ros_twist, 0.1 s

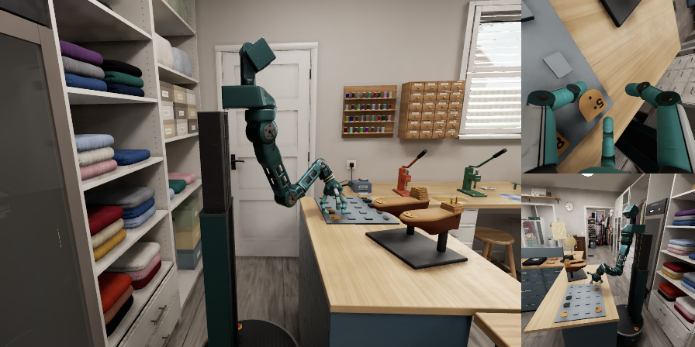R 431 117 981, 1 -67 -74, -86 -38 34, 69, tips 0 -45 153, 33 19 152, -39 23 152. Base. Camera 114 -1125 1433, -4 98 -21, 100 3 -2

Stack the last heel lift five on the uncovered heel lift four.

twist: {linear: {x: 0.002, y: 0.001, z: -0.055}, angular: {x: 0.00, y: 0.00, z: 0.00}}
gripper: {position: 0.069}
thumb: {thumb_x: 0.000, thumb_y: 0.000, thumb_z: 0.000}
index: {index_x: 0.000, index_y: 0.000, index_z: 0.000}
middle: {middle_x: 0.000, middle_y: 0.000, middle_z: 0.000}
cmd_vel: {linear: {x: 0.000, y: 0.000}, angular: {z: 0.00}}
